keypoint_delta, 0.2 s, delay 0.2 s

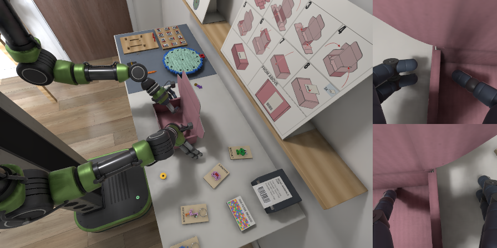R 44 694 345, 59 79 18, 33 -3 -94, 126, tips 0 -71 147, 12 72 147, -12 72 147. L -26 694 544, 57 79 23, 33 3 -94, 46, tips 0 32 129, 12 -31 130, -12 -31 130. Base. Camera 723, 3 85 53, 100 -3 0

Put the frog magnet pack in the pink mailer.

R504480501494503494491507506t500505499i500493500m500493500 L500492500500502496496503504t500501501i500500500m500499500 B500500500
